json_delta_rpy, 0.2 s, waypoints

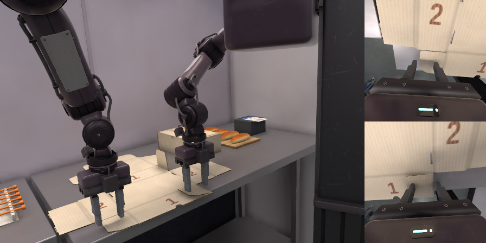R 260 21 21, 1 1 -100, -42 -91 -2, 54. L 372 265 28, 0 0 -100, -42 -91 0, 44. Base. Camera -93 692 367, 49 -85 -20, -87 -49 -7

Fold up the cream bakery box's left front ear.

{"right": {"position": {"x": 0.4, "y": -0.6, "z": -9.3}, "rotation": {"roll": -0.8, "pitch": 0.5, "yaw": -0.1}, "grip": 0.50}, "left": {"position": {"x": 20.2, "y": 41.4, "z": -2.7}, "rotation": {"roll": -0.1, "pitch": 0.0, "yaw": 0.0}}, "base": {"forward": -0.1, "left": 0.0, "turn_left": 0.0}}
